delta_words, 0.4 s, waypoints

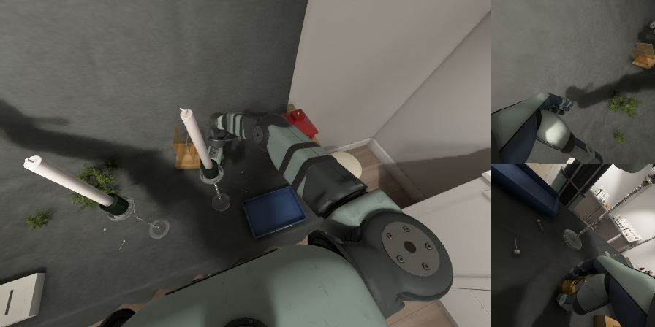R -109 673 372, 1 100 -1, -27 0 -96, 24, tips 13 21 104, 20 56 105, 5 58 105, -9 36 47. L -642 167 87, 0 100 0, 15 0 -99, 81, tips 13 10 103, 18 -89 104, 3 -90 105, -11 -90 102. Base. Head -20 59. Camera 686, 0 86 51, 100 0 0

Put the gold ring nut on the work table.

R right 3 up 60 away 6 cw 1 open 24t500487500i500515500m500513500r500499504 L right 0t500500500 B500500500
